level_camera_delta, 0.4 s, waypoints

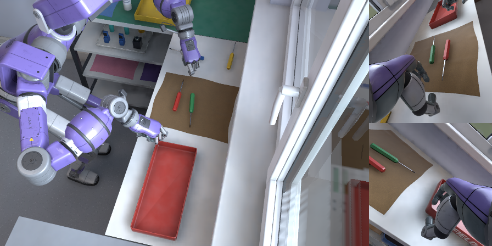R -110 1167 698, 0 100 0, 99 0 -15, 18, tips 17 24 106, 17 71 108, 6 44 74, -10 40 66. L 22 1174 1030, 0 100 0, -36 0 93, 17, tips 17 -24 107, 17 -70 108, 6 -43 74, -10 -40 66. Camera 1970, 1 84 55, 100 -1 0

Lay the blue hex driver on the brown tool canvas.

R500500500500500500499t500500499i500500500m500500500r500500500 L519499559501550500501t500500500i500500501m500500500r500500499
